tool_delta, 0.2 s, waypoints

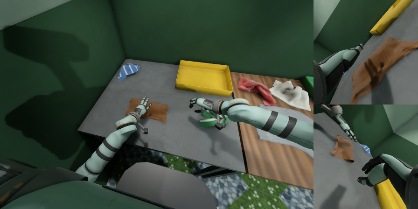R 181 501 328, -24 94 24, -67 -34 66, 20, tips 13 23 104, 17 56 105, 4 55 105. L -89 564 348, 9 93 36, -23 37 -90, 25, tips 47 -87 62, 22 -120 82, 3 -129 85. Base. Head 14 49. Camera 1381, -2 81 58, 100 3 0

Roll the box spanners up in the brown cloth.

R500500500500500500499t500500500i500500500m500500500 L502500523502500500501t500500500i500500499m500500500 B500500500 E499500
